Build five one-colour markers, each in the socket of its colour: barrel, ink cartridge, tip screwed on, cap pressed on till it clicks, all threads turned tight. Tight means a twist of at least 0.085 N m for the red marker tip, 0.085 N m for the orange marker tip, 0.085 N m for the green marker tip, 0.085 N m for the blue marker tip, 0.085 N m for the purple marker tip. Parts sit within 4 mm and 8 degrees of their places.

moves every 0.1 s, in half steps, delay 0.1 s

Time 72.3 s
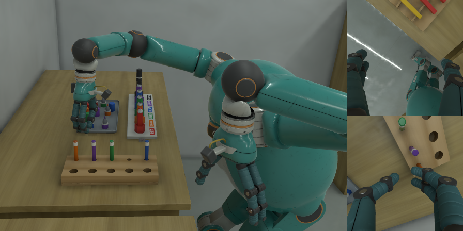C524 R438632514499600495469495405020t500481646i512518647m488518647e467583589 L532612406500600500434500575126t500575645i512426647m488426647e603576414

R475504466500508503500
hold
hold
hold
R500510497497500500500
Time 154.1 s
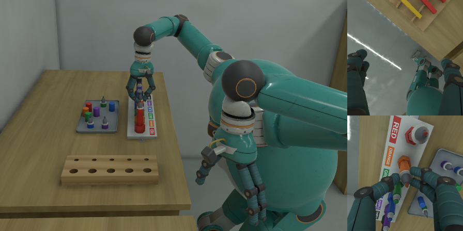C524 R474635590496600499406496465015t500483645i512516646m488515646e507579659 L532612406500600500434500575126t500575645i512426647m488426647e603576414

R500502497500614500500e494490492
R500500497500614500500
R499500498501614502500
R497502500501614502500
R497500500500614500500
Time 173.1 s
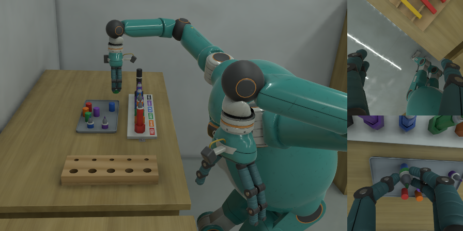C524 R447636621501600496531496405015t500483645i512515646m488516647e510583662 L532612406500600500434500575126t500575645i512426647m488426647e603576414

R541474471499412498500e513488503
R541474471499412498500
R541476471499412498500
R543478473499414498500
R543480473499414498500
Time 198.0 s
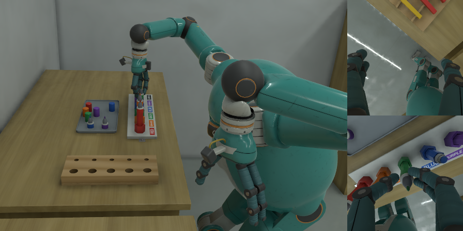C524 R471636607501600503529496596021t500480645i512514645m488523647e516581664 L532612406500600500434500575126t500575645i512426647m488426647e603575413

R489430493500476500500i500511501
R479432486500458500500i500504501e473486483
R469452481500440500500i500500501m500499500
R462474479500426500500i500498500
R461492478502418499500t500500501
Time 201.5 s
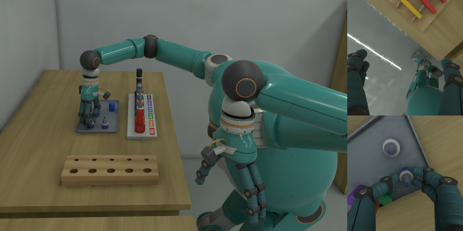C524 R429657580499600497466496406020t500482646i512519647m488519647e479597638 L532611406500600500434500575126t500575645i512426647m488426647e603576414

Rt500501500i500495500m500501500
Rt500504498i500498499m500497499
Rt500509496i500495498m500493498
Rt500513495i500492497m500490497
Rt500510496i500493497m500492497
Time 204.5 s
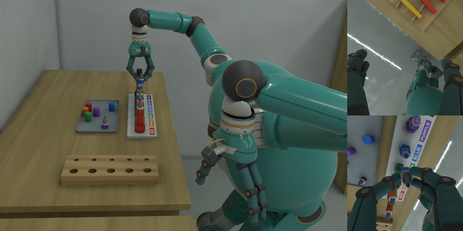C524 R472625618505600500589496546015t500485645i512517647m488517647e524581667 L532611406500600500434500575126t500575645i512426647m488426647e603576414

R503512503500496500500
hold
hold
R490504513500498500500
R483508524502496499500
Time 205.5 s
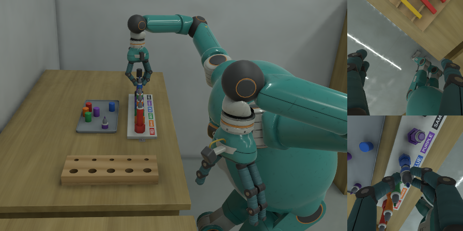C524 R469631624505600501586496551015t500485645i512517647m488517647e527580667 L532612406500600500434500575126t500575645i512426647m488426647e603576414

R500516500
R500514500
R500512500
hold
hold
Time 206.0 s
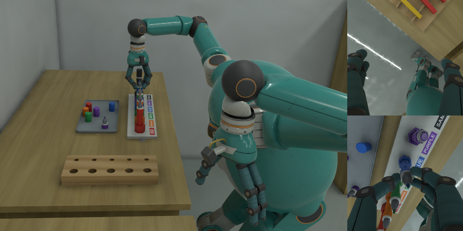C524 R469635624505600501586496551015t500485645i512517647m488517646e527581667 L532612406500600500434500575126t500575645i512426647m488426647e603576414

hold
R498504501500528500500
R498504501500560500500
R498504501500586500500
R500504503500604500500
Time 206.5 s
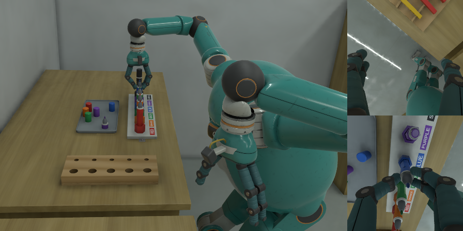C524 R469635624505600500597496525015t500485645i512517647m488517646e527580667 L532612406500600500434500575126t500575645i512426647m488426647e603576414

R500504503498612501500e513502503
R500504503498614501500
R500502503498614501500t500512495i500489496
R501504504499616498500
R501504502499614498500
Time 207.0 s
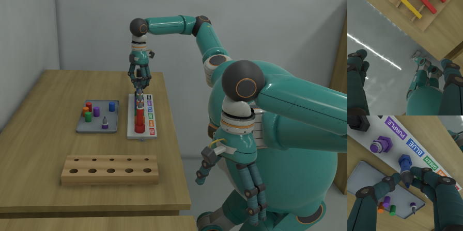C524 R469635625501600496571496429015t500485645i512517646m488517646e531580668 L532612406500600500434500575126t500575645i512426647m488426647e603577414

R501502502500614500500
R503504500500614500500
R503504500498616501500e513500503
R503502500498616501500
R502502499500614500500
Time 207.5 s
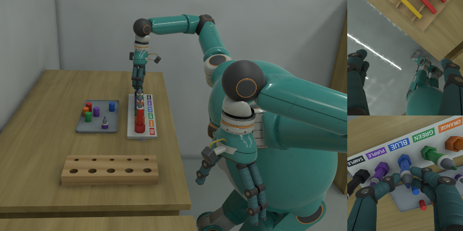C524 R470635625497600496473495404015t500485645i512516646m488517646e534579668 L532611406500600500434500575126t500575645i512426647m488426647e603576414

R502504499500614500500
R502502499500614500500
R502502499498614501500
R500502497498614501500
R500502497500614500500
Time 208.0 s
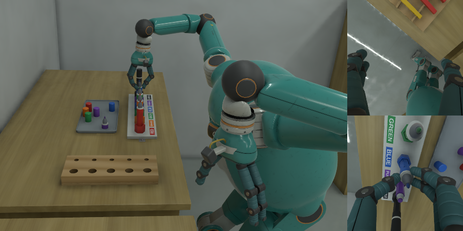C524 R470635625494600500403495477015t500484645i512516646m488517646e535578668 L532612406500600500434500575126t500575645i512426647m488426647e603576413

R499502496500614500500
R497502497500614500500e483510501
R497502497498612501500
R497502497498614501500
R499502498500614500500
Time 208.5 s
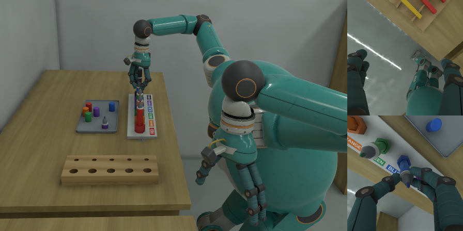C524 R470635624497600504432495573015t500484645i512516646m488517646e531579668 L532612406500600500434500575126t500575645i512426647m488426647e603576414

R496502498500612500500
R496502498500614500500
R497502500500614500500
R497502500500608500500
R496502501500588500500
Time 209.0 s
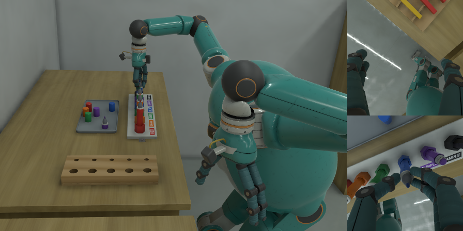C524 R470635624503600504530495595015t500484645i512516646m488517646e527580667 L532612406500600500434500575126t500575645i512426647m488426647e603576414

R498502501500564500500
R498502501500534500500
hold
hold
R498500501500500503500t500509496i500492497m500492497
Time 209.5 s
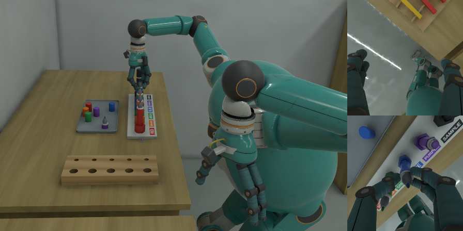C524 R469635624505600503565495576015t500484645i512516646m488517646e527580667 L532612406500600500434500575126t500575645i512426647m488426647e603576414

R498498501501498504500t500503499i500497499m500497499
R500498500501490504500t500499500i500501500m500501500
R500500500501476502500t500498500i500502500m500502500
R500500500500442500500t500497500i500503500m500503500
R502500499500408500500t500496500i500504500m500504500
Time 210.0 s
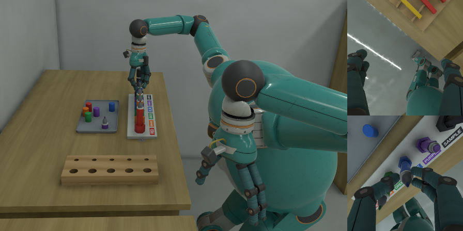C524 R469635624502600504554496584019t500482646i512518646m488519646e528579667 L532612406500600500434500575126t500575645i512426647m488426647e603576414

R502500499500392500500t500494500i500505500m500505500
R503500500502388499500i500503500m500503500
R503500500502386499500
R501500502500388500500
R501500502499388498500
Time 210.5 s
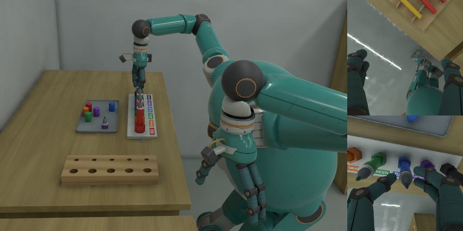C524 R470635624497600504448496585030t500476646i512522646m488523647e531578667 L532612406500600500434500575126t500575645i512426647m488426647e603576414

R503500503500388500500
R501500502500388500500
R501500502502386499500
R500500503502388499500
R500500503500388500500
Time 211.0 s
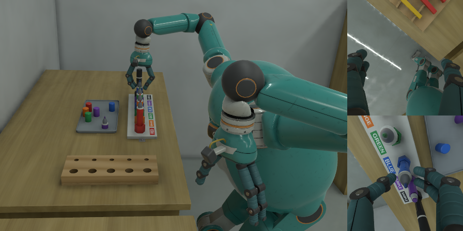C524 R470635624496600501400496507030t500476646i512522646m488523647e534576667 L532612406500600500434500575126t500575645i512426647m488426647e603576414

R500500503500386500500
R498500501500386500500
R498500501502386499500
R498500501502388499500
R498500501500388500500e490514503
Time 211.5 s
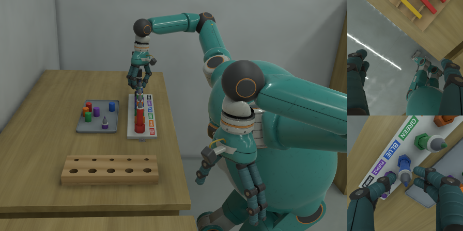C524 R470635625498600497453496412030t500476646i512522646m488523647e534576667 L532612406500600500434500575126t500575645i512426647m488426647e603576414

R498500501500388500500
R497500500500386500500
R499502498502386499500
R499500498502388499500
R499500498500392500500t500505500i500496500m500496500
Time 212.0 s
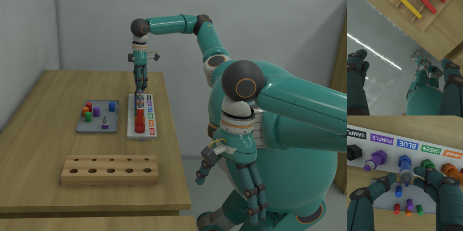C524 R469635625501600496545496411030t500476646i512522646m488523647e532579668 L532612406500600500434500575126t500575645i512426647m488426647e603576414

R500500500500418500500i500495500m500495500
R500500500500448500500t500505500
R499500498500474500500t500505500i500495500m500495500
Rt500505500i500495500m500495500
Rt500505500i500495500m500495500
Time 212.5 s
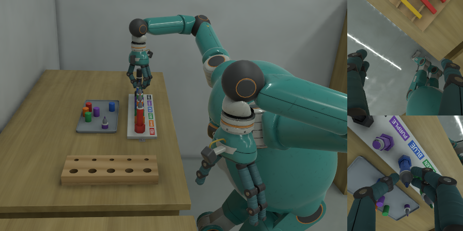C524 R469635624503600497585496448019t500482646i512518647m488518647e530579667 L532612406500600500434500575126t500575645i512426647m488426647e603576414

R501500502500506500500t500503499i500498499m500499499
R501500502500528500500t500508497i500495498m500496498
R500502500500556500500t500512494i500491496m500492496
R500500500500584500500t500513494i500490496m500490496
R501500502500604500500t500513495i500489496m500490497
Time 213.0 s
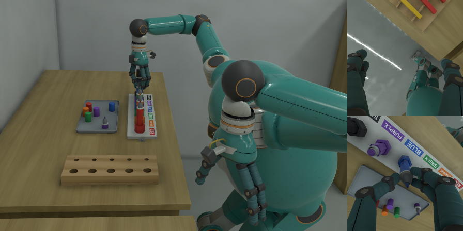C524 R469635625502600497559496419015t500484645i512516647m488516646e531579667 L532612406500600500434500575126t500575645i512426647m488426647e603576414

R501500502500612500500
R502500499500614500500
R502500499500616500500t500509497i500492498m500494499e511498501
R502500499500614500500
R502500499500614500500t500510496i500491497m500493498
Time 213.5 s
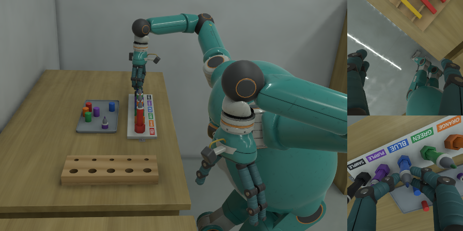C524 R470635625499600496468496405015t500484645i512516647m488516647e533577667 L532612406500600500434500575126t500575645i512426647m488426647e603577414

R502500499500614500500t500509496i500492497m500494497
R502500499500616503500t500510496m500493497
R500500497498616501500t500511496i500491497e498502501
R500500497500614500500t500513495i500490496m500492497
R497500497500614500500m500491497
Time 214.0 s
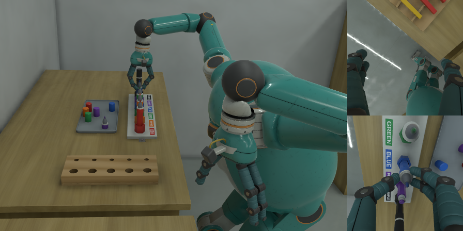C524 R470635624496600499402496483015t500483645i512516647m488516646e535576667 L532611406500600500434500575126t500575645i512426647m488426647e603576414

R499502498500614500500
R499500498498616501500
R499500498498616501500
R499500498500614500500
R499500498500614500500
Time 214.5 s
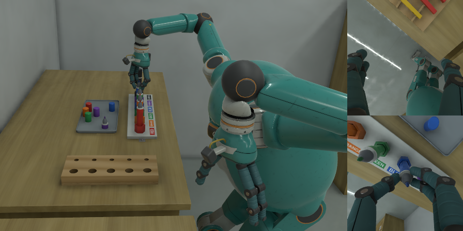C524 R470635624497600503438496578015t500484645i512516646m488515646e532577667 L532612406500600500434500575126t500575645i512426647m488426647e603576413

R497500500500616500500
R497500500500614500500
R497500500500610500500
R497500500501590502500
R498500501501564502500
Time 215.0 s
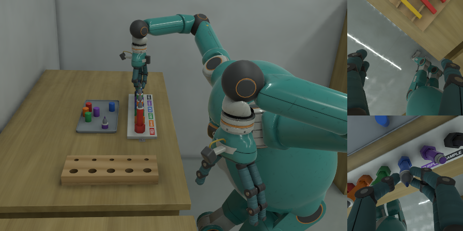C524 R469635624502600503535496593015t500484645i512516646m488515646e529578667 L532612406500600500434500575126t500575645i512426647m488426647e603576414

R500500500500534500500t500511496i500491497m500493498
Rt500509496i500493497m500494498
hold
Rt500509497
Rt500507498i500494499m500496499
Rt500502500i500498500m500498500
R500498500t500499500i500501500m500501500
R500498500500492500500t500498500i500502500m500502500
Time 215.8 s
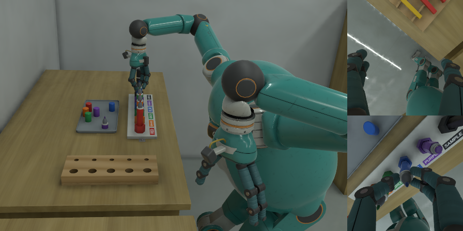C524 R469635624502600503554496584016t500483646i512517647m488516647e528578667 L532612406500600500434500575126t500575645i512426647m488426647e603576414

R500500500500478500500t500497499i500503499m500503499
R500502500500442500500t500496500i500504500m500504500e504502502
R503500500500410500500t500495500i500505500m500505500
R503500500500394500500
R503500500500392500500i500502500
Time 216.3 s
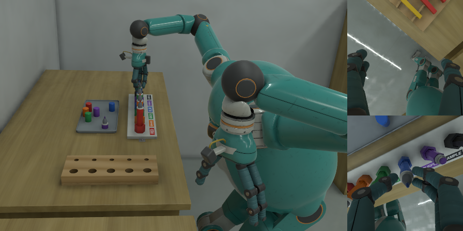C524 R470635624500600504507496600027t500477646i512522647m488521647e530578667 L532612406500600500434500575126t500575645i512426647m488426647e603576414

R503500500500392500500
R501500502500390500500e510500502
R501500502500390500500
R501500502500390500500
R501502502502390499500
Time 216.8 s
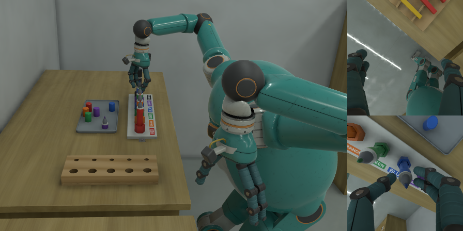C524 R470635624496600502425496566030t500476646i512523647m488523647e532577667 L532611406500600500434500575126t500575645i512426647m488426647e603576413

R498500501502390499500
R500500503500392500500
R500500503500392500500
R500500503500390500500
R498500501500390500500
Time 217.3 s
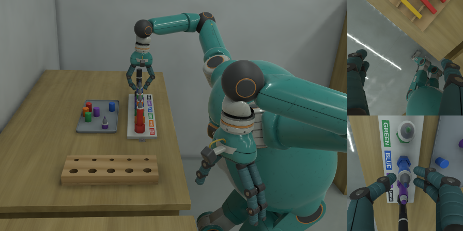C524 R470635625496600499405495470030t500476646i512523647m488523647e535576667 L532612406500600500434500575126t500575645i512426647m488426647e603576413

R498500501502392499500
R498500501502390499500e491510502
R498500501500390500500
R498500501500390500500
R497500500500392500500
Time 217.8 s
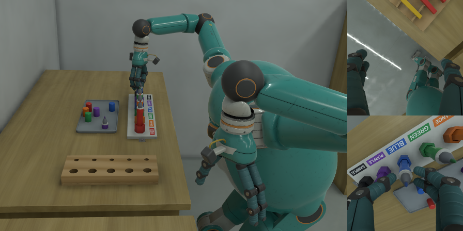C524 R470635625499600496486496401030t500476646i512523647m488523647e533577667 L532612406500600500434500575126t500575645i512426647m488426647e603576414

R499500498502392499500
R499500498502390499500
R499500498500394500500t500505500i500496500m500496500
R500500500500418500500i500495500m500495500
R500500500500448500500t500506500i500495500m500495500
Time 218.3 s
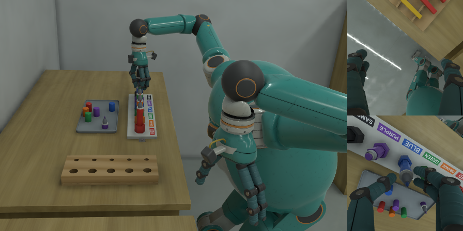C524 R469635625503600497575496434026t500478646i512521647m488521647e530579667 L532612406500600500434500575126t500575645i512426647m488426647e603576414

R500500500500474500500t500506500i500495500m500495500
Rt500505500i500495500m500495500
Rt500501500i500499500m500498500
R500500500500506500500t500505498i500496499m500497499
R500502500500528500500t500510495i500493497m500493497
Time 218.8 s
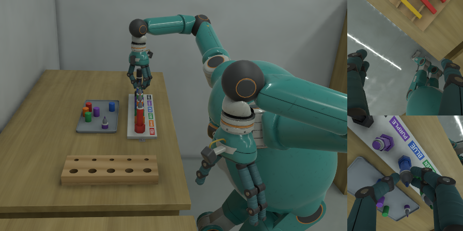C524 R469635625503600498585496447018t500482646i512517647m488517647e530579667 L532612406500600500434500575126t500575645i512426647m488426647e603576414

R498502501500556500500t500514494i500490496m500490496
R501500502500584500500e507502502
R501500502500604500500i500489496
R503500500500614500500
R503500500500614500500
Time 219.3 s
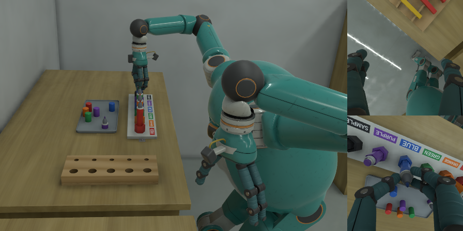C524 R469635625502600496541496409015t500484645i512517646m488515646e531579668 L532612406500600500434500575126t500575645i512426647m488426647e603576414

R502500499500614503500
R502500499500614500500
R502500499500614500500
R500500497500614500500
R500500497498614501500e501502502
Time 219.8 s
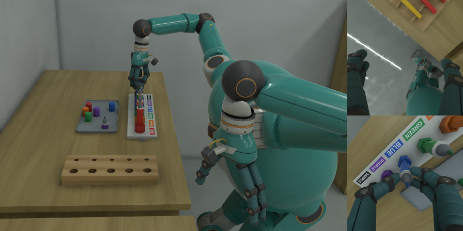C524 R470636625498600497439496421015t500484645i512517646m488515646e534577667 L532611406500600500434500575126t500575645i512426647m488426647e603576414

R500500497498614501500
R500500497500614500500
R500500497500614500500
R499500498500614500500
R499500498500614500500
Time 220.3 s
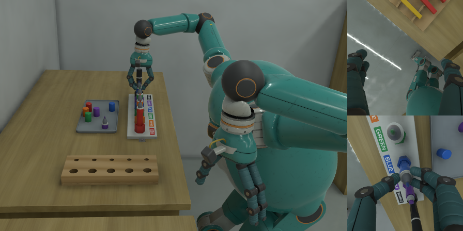C524 R470636624496600501401496515015t500484645i512517646m488515646e534576667 L532612406500600500434500575126t500575645i512426647m488426647e603576413

R499500498500614500500
R497500497500614503500
R497500500501616502500
R497500500500614500500
R497500500498614501500
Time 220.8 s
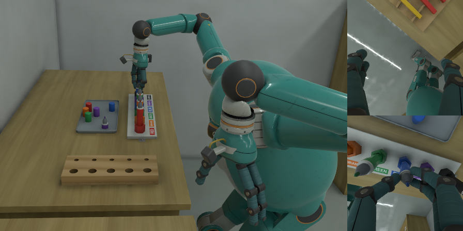C524 R470636624498600504466496594015t500484645i512517646m488515646e530577667 L532612406500600500434500575126t500575645i512426647m488426647e603576413

R497500500498610501500
R498500501500590500500
R500500500500564500500
R500500500500534500500
hold
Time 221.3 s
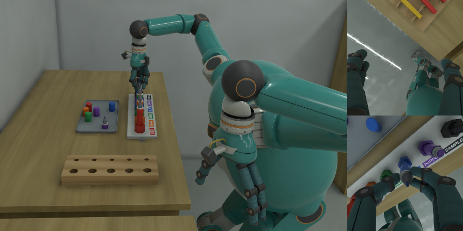C524 R469636624502600503550496586015t500484645i512517646m488515646e529578667 L532612406500600500434500575126t500575645i512426647m488426647e603576413

hold
Rt500509497i500492497m500494498
R500498500t500503499i500497499m500498499
R500498500500492500500t500499500i500501500m500501500
R500500500500478500500t500498500i500502500m500502500e498506501
R500500500500442500500t500497500i500503500m500503500
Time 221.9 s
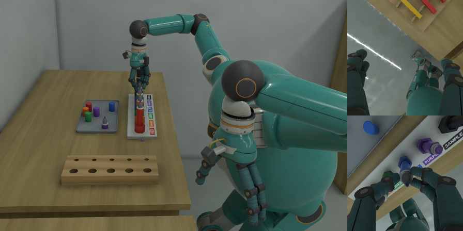C524 R469636624502600503551496586018t500482645i512518647m488517646e529578667 L532612406500600500434500575126t500575645i512426647m488426647e603576414

R502500499500408500500t500496500i500504500m500504500
R503500500500394500500t500495500i500504500m500505500
R503500500500392500500
R503500500502392499500
R501500502502390499500
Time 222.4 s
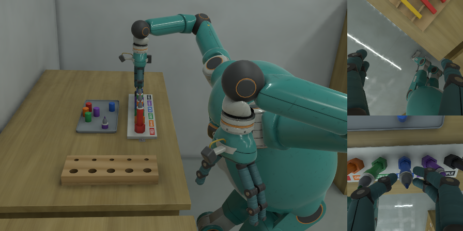C524 R470636624499600503477496597027t500477646i512522647m488522646e530577667 L532612406500600500434500575126t500575645i512426647m488426647e603576414

R501500502500390500500
R501500502500392500500e513500503
R501500502500390500500
R501500502500390500500
R501502502500390500500
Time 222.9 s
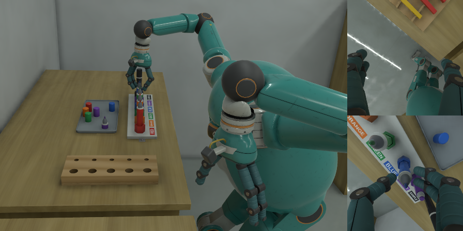C524 R470635624496600501405496531029t500476646i512523647m488522646e533577667 L532612406500600500434500575126t500575645i512426647m488426647e603576414

R500500503500390500500
R498500501502390499500
R498500501502390499500
R498500501500392500500
R498500501500390500500
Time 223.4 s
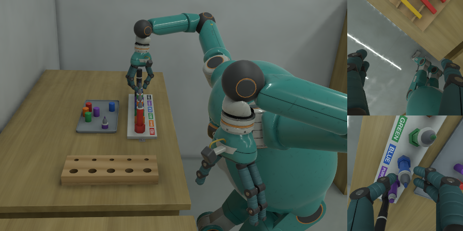C524 R470636625497600498424496435029t500476646i512523647m488522646e535576667 L532612406500600500434500575126t500575645i512426647m488426647e603576414

R498500501500392500500
R497500500502390499500e487512503
R497500500502390499500
R498500501500392500500
R498500501500392500500
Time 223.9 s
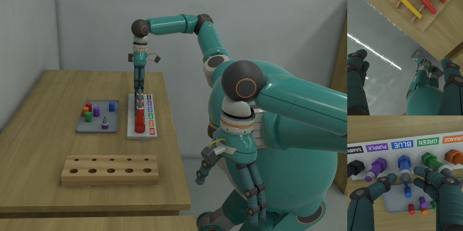C524 R469636625500600496516496401029t500476646i512523647m488522646e532578667 L532612406500600500434500575126t500575645i512426647m488426647e603576414

R499500498500396500500t500504500i500496500m500496500
R499500498500418500500t500505500i500495500
R500500500500448500500t500505500i500495500m500496500
R500500500500474500500t500505500i500495500m500496500
Rt500505500i500495500m500496500
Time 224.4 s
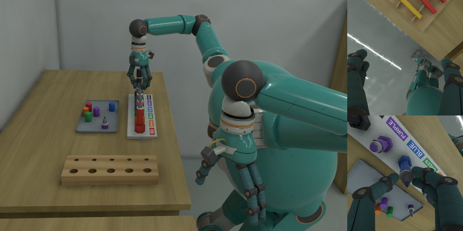C524 R469636625503600497582496443021t500480646i512519647m488519646e530579667 L532612406500600500434500575126t500575645i512426647m488426647e603576414

Rt500501500i500495500m500496500
R500500500500506500500t500503499i500497499m500499500
R500500500500528500500t500509496i500494497m500495498
R500502500500556500500t500515494i500490496m500491497
R501502502500586500500t500516493i500489495m500489496
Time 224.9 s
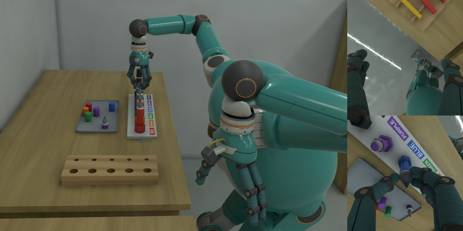C524 R469636625503600497580496440017t500482646i512516647m488517647e530579667 L532612406500600500434500575126t500575645i512426647m488426647e603576414

R501500502500606500500i500488495e510500502
R501500502500614500500
R502500499500616500500
R504500499500616500500
R502500499500616500500
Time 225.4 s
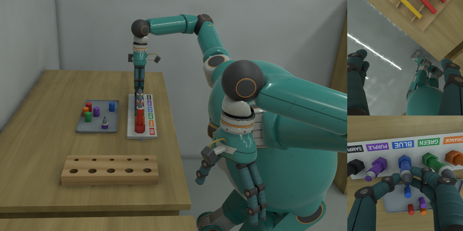C524 R470636625500600496497496400014t500484645i512516646m488515646e533578668 L532611406500600500434500575126t500575645i512426647m488426647e603576414

R502500499500616500500
R502500499500618500500
R500500497498618501500
R500500497498616501500e500502500
R500500497500616500500
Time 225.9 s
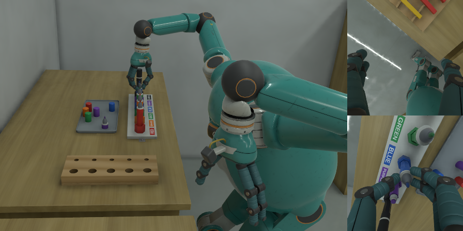C524 R470636624496600498406496467014t500484645i512516646m488515646e535576667 L532612406500600500434500575126t500575645i512426647m488426647e603576414

R499500498500616500500
R499500498500616500500
R500500497500618500500
R499500498500618500500
R496500498498616501500
